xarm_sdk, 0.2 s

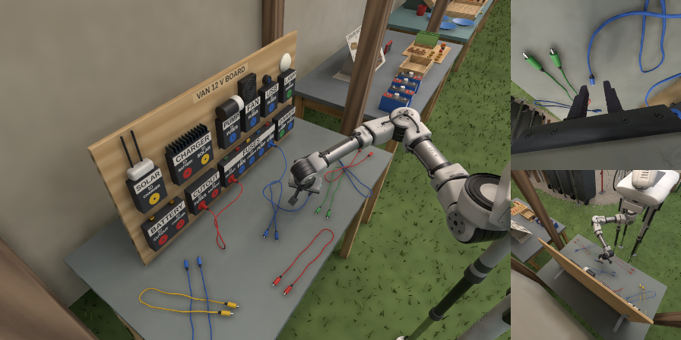R 733 -39 68, 14 -48 -87, 96 28 -1, 28. Base. Camera 382 733 946, 45 -58 -68, -80 -60 -1
arm.set_servo_cartesian([732.8, -38.6, 68.3, -179.6, 30.1, 106.5])
arm.set_gripper_position(218)
base.move(0.0, 0.0, 0.0)

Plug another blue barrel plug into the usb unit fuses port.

arm.set_servo_cartesian([737.9, -54.9, 71.2, -179.7, 30.2, 106.5])
base.move(-0.1, 0.0, 0.0)
